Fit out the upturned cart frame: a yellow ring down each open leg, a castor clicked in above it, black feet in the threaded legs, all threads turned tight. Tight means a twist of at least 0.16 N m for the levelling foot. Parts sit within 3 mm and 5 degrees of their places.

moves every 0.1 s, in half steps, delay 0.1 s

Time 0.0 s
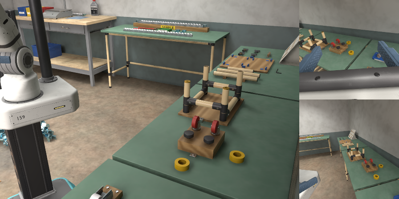C524 R402552434599509510509504401110e358479490

hold
B500500502
B500500506
B500500512
B500500521
B500500530
B500500538
R503500501 B500500547
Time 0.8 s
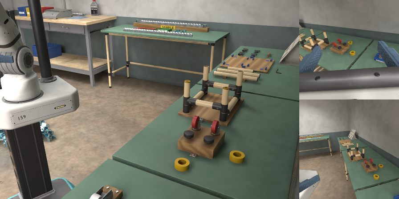C524 R406552435599509514513504401110e360479490

B500501554
B500501562
B500501569
B500501576
B500502584
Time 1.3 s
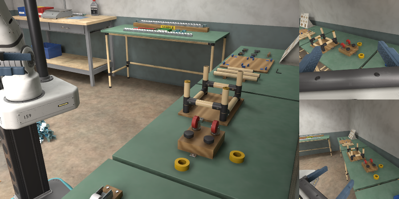C524 R420552443596509528527504404110e367479491

R503500501 B500502591
B501502597
B501503603
B500503607
R498500501 B499503611
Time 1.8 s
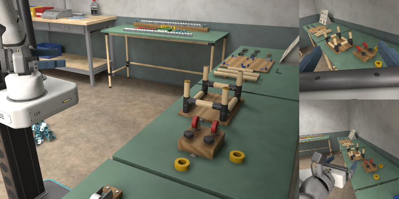C524 R441552460587509549549504413110e378479494

B500506613
B500506616
R503502501500498500500 B497503619
B500508618
B502510615
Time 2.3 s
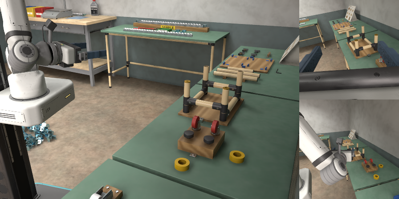C524 R457552485569508572572504430110e387479500

R512502509 B499505614
B499507616
B502514609
B500510609
B499508615
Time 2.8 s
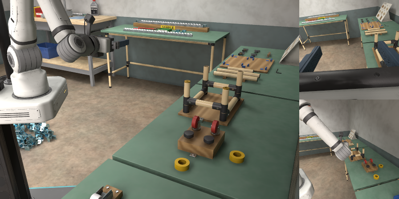C524 R471552522542509590590504457110e399479512

B504515606
B504514597
B501508589
B502513589
B501516585
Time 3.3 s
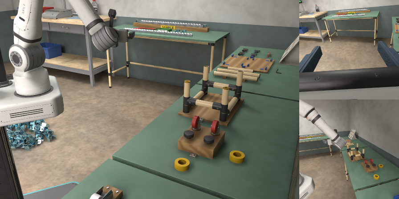C524 R469551560507508599600504493110e406479530

R502502515 B498511584
B499514588
B501518578
B498514572
B497514571
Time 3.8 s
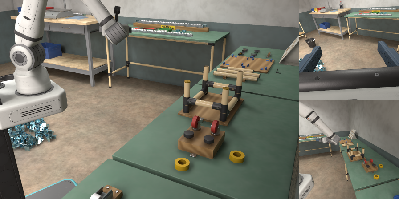C524 R460552592482509598598504518110e408479541

B498518564
B497517560
B495516558
B497518551
B497519544
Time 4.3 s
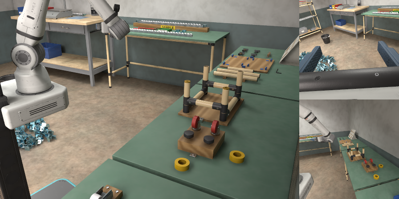C524 R452551604466508594594504534110e408479548

R500500504 B496518538
R503498489500502500500 B495519532
R501500497 B496520525
B496520520
B499520512
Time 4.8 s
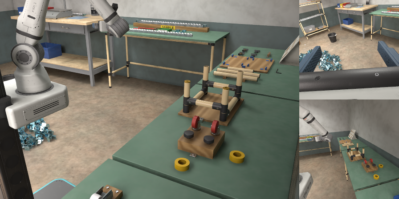C524 R445552613459509591591504541110e406479552

B503520502
B510520488
R503500501 B517519471
B523518454
B529517436
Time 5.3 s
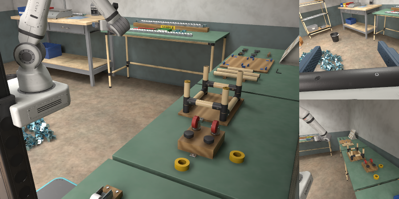C524 R445551619456509589590504544110e408479557

R502500499 B534515421
B540513408
B544511399
B548509391
R502502499500502500500 B550507385
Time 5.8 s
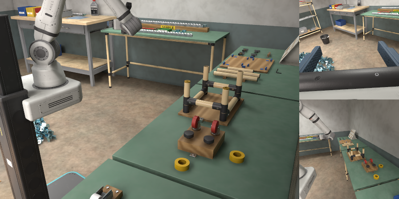C524 R469551623469509595595504531110e425479568

B552504380
B553501376
B553498375
B552496377
B551493384
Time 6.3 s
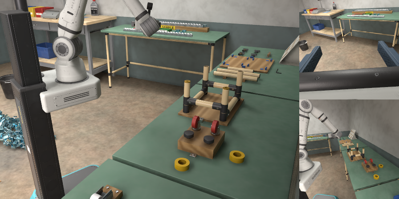C524 R499552618491509599600505508110e442479574

B551489395
R507502496 B546490407
B542488419
B540484441
B535484457
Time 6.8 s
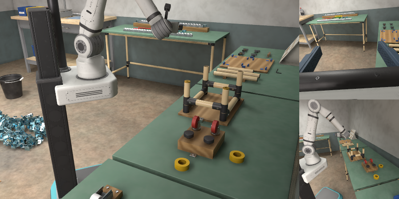C524 R528551600521509597598504478110e461479574

R501500502500498500500 B527485470
R491496508 B521483484
R499500503 B516481495
R503502498 B509481501
R497498502
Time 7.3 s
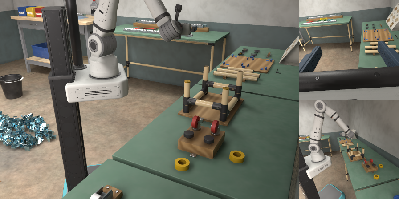C524 R543552588534509594594505466110e472479572

hold
hold
hold
hold
hold
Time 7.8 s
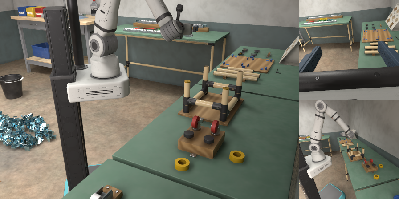C524 R544552589533509594594504467110e473479573

hold
hold
hold
R498508485498504501500 B500500500
R497518470498506501500
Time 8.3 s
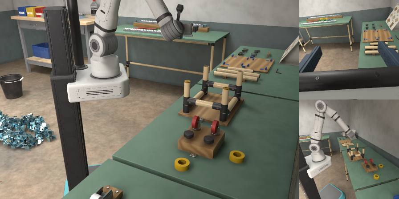C524 R544552589533509594594504467110e473479573

R494530448497512502500
R493542430495516503495
R489550415493522504500
R489556403493524504491
R489560398491528505500
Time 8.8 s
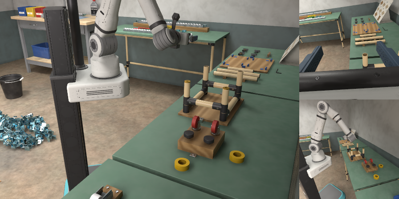C524 R542562572546514588588505453101e474481565

R489562398491530508496
R490562400491532508500
R491562399489534509496
R491560399490536510500
R490558400489536513497
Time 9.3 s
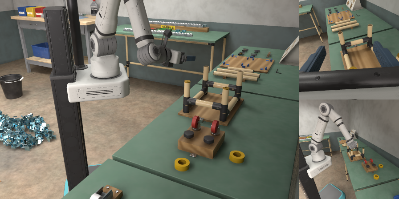C524 R540578545567524570572505430093e473487550

R490558405489536513500
R491556406491538512496
R490556409492538514500
R487556408493536516497
R487556408493536516500
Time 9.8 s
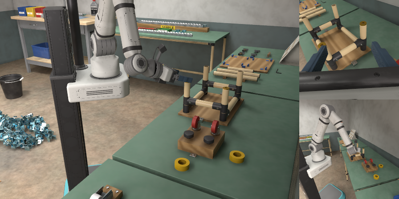C524 R537593521582537543544505411083e469492541

R487556408493536516496
R486558407494536517500
R484560403495536519497
R483564400495536519500
R482566398495534519500
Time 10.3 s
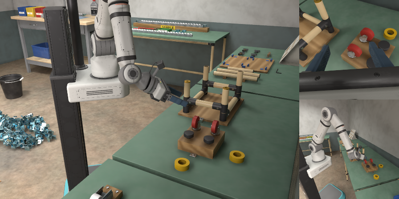C524 R534609493585552510510504401076e468499531

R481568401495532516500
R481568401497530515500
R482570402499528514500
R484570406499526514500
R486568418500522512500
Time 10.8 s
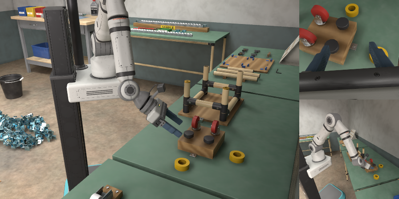C524 R529627467577563488484501401076e469511520

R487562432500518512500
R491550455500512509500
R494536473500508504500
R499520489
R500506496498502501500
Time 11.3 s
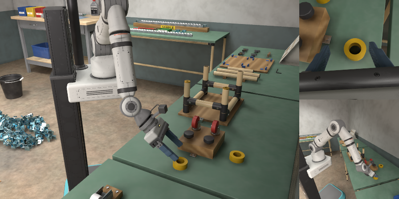C524 R528639456572567481474501403076e470520514

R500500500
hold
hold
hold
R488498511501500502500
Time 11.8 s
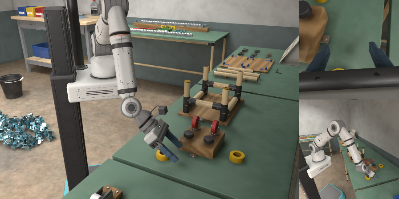C524 R527639456571567480474500404076e470520514

R475496521
R458494531502500503500
R447494537501500506500
R453494535501500506500
R466496526
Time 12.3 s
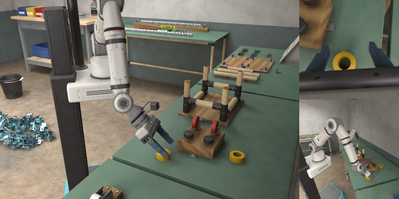C524 R518638462569570481473500404076e467516515

R485500513
R496500505
hold
hold
R497510504
R498522508
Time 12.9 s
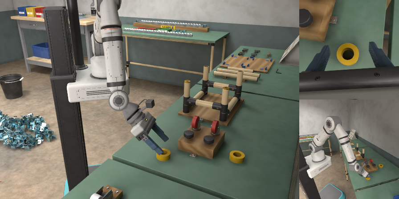C524 R515638465568571481473500404076e464513516

R502536508
R509540504
R510536501
R509526500
R506514499
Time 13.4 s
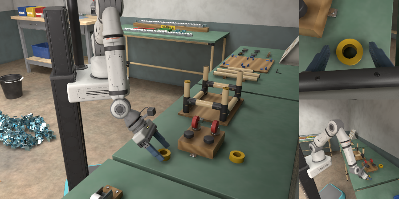C524 R516647466568571481473500404076e466519513

R502504499
hold
R498498501500500500467
R500500500
R502502499
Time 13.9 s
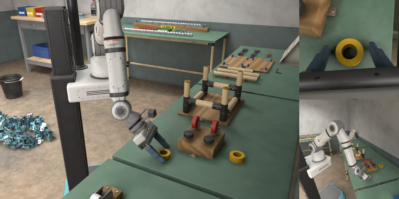C524 R517648466568571481474500404076e467521512

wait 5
R500500500500500500492
hold
hold
hold
hold
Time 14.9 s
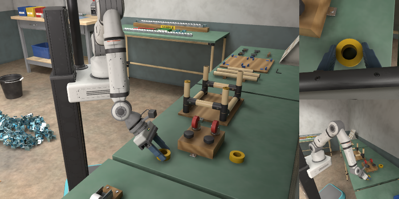C524 R517648466568571481474500404048e467521512

R500482500
R502464503
R511442515500498500500
R522430531500494500500
R537426553500490500500
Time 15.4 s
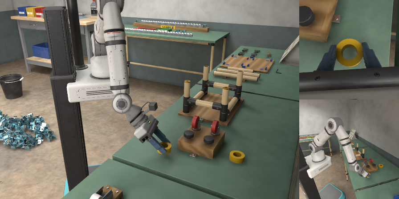C524 R518640468568571482474500403048e467516515

R549428571500488500500
R555436581502486499500
R556442588502484499500
R556448592502482499500
R556450595500480500500
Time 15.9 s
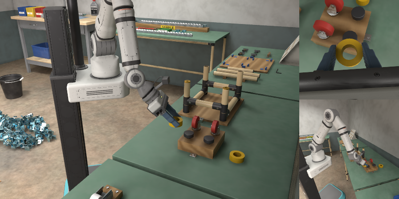C524 R531623488570571490486500401048e471500531

R555454598500476500500
R553458599502472499500
R554462600502468499500
R552464601502466499500
R552464604502466499500
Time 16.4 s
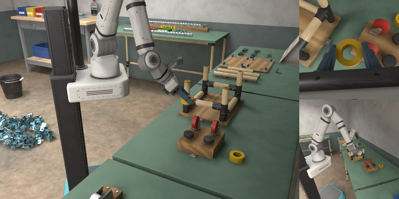C524 R545611514570571507510500400048e476490547

R548466606502464499500
R546470607502464499500
R546472607502464499500
R546472607500464500500
R545472608499464498500
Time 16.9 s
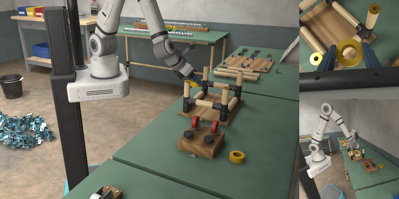C524 R557603542565571529540501408048e480486560

R543476609501468497500
R542478607502470499500
R540480608500474500500
R540482608500476500500
R539486609500480500500
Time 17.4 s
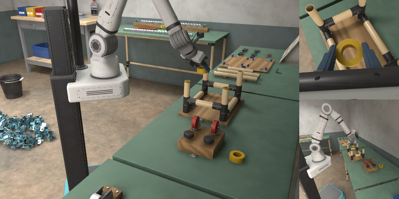C524 R568598571555571545563500422048e484483572

R539488609500482500500
R537490610500484500500
R533494608502486499500
R528502599502490499500
R525510585500494500500
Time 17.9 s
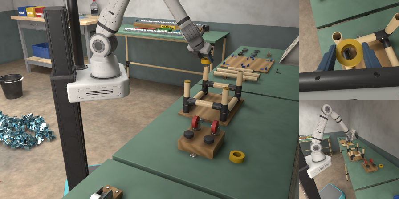C524 R576595600547571552574500433048e489483583

R516516562500496500500
R509518536500496500500
R503512514
hold
R500500500
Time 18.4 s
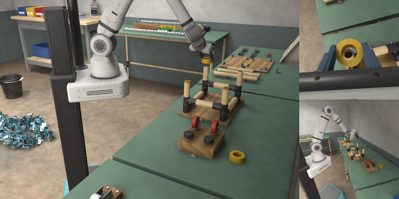C524 R580599612545571554576500435048e494485588

hold
R500502500
R500512509
R503522517
R502524515
R501522506
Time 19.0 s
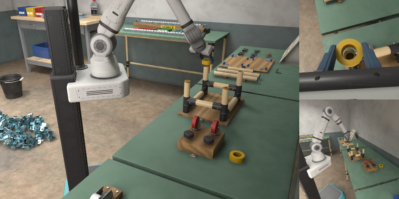C524 R580602614545571554576500435048e496487589

R498516501
R500514500
R500514500
R500514500
hold
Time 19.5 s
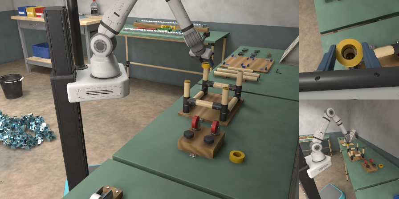C524 R580606615545571554576500435048e500489589

hold
hold
hold
R500514500
R500530500
R500548500
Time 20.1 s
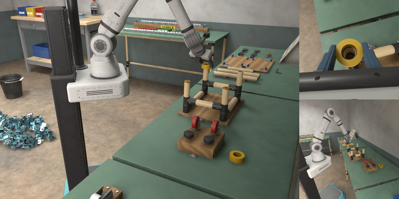C524 R580608615545571554576500435048e501490589

R500558500
R497558499
R499548498
R499536498
R500528500
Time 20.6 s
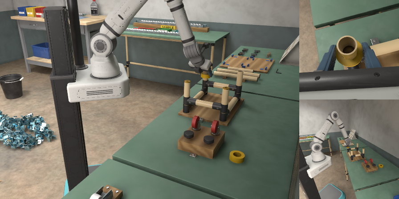C524 R580622615545571554576501435048e512498587

R498516501
hold
R498506501500500500504
hold
hold
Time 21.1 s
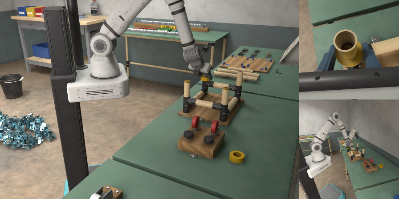C524 R580625615546570554576500435048e513500587

hold
R498506501498500501500
hold
hold
R500504500498500501522
R500500500
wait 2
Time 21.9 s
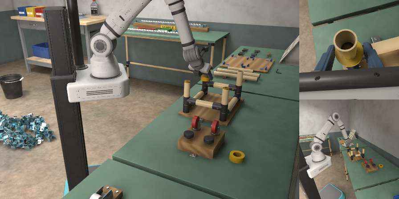C524 R580625615546571554576500435058e513500587

hold
hold
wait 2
R491488492
R482474480
R470454467
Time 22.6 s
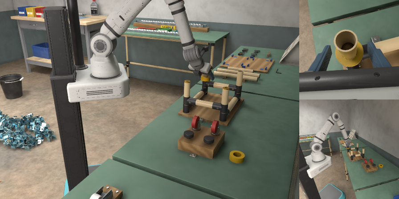C524 R579623613546571554576500435070e510497586

R463442454
R460438437489492497500
R464440419476482495500
R475448402466474492500
R487458391460468490500
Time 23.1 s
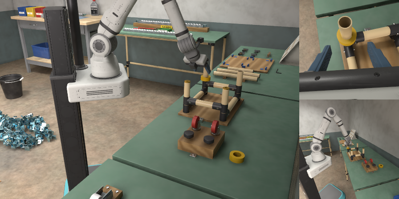C524 R571610600545574551580493440070e497488582

R497470385454460487500
R504480381450452485503
R507486381446442482500
R510492384445432480500
R512496390446426482500
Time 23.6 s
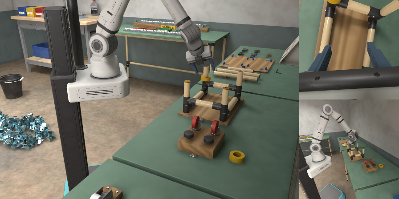C524 R570602570540586533592464482073e488484576

R511498397446422485500
R511502405446420487500
R512504411448420490500
R511506413450420493500
R512506415452418497500
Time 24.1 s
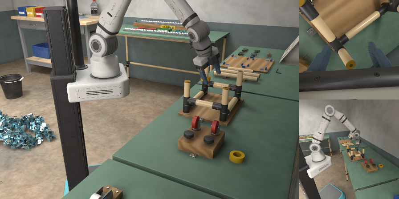C524 R573602544535592516570463561073e491487569

R510508416453418501500
R509510419454420508500
R509512419454422512500
R509514419456424516503
R508516417457428522500
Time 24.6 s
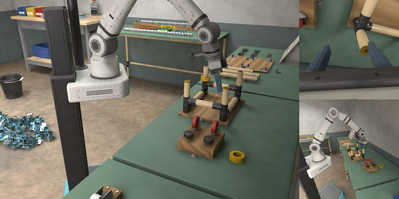C524 R576604522526596499508499600073e496493563

R508518417457432526500
R509520414458436531500
R510524412461440536500
R511528409464446541500
R510532407465452543500
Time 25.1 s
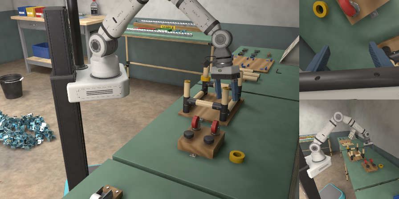C524 R579609498508595470442529576076e508506555

R511540405466460546500
R511550402470468549500
R511566405475478549500
R506576414477484545500
R505580435480490539500
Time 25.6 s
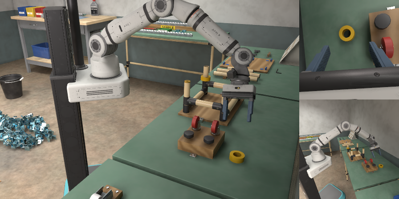C524 R582620475486584447414516549076e521527548

R503576457484494529500
R502562478490498519500
R499544489492498511500
R498522497
hold
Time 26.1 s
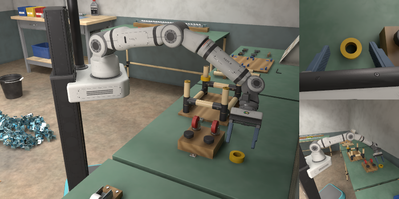C524 R583637465470571437410500543076e529554544

R501502502500500500500
hold
hold
R494508494
R490518490
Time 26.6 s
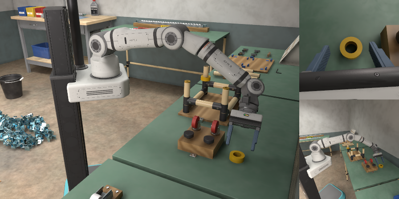C524 R583639465470571436410500543076e529555544

R487530485
R488534484
R490532487
R495524491
R498512497
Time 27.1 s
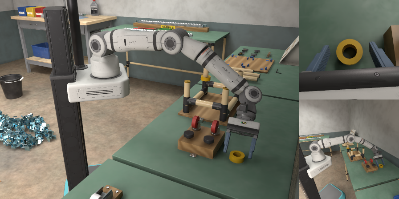C524 R580646461470571436410500543076e529560542

hold
hold
R500500500500500500467
hold
hold
